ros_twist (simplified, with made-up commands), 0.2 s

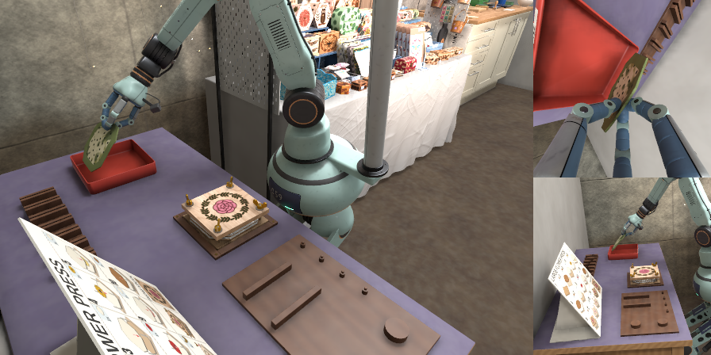R 422 -309 145, 71 -5 -71, 71 -4 71, 0, tips 0 -10 146, 6 4 146, -5 4 147. Base. Camera 690 650 560, -56 -62 -54, -75 66 1

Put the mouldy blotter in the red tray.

twist: {linear: {x: 0.002, y: -0.007, z: -0.101}, angular: {x: -0.01, y: 0.00, z: -0.04}}
gripper: {position: 0.000}
thumb: {thumb_x: 0.000, thumb_y: 0.000, thumb_z: 0.000}
index: {index_x: 0.000, index_y: 0.000, index_z: 0.000}
middle: {middle_x: 0.000, middle_y: 0.000, middle_z: 0.000}
cmd_vel: {linear: {x: 0.000, y: 0.000}, angular: {z: 0.00}}
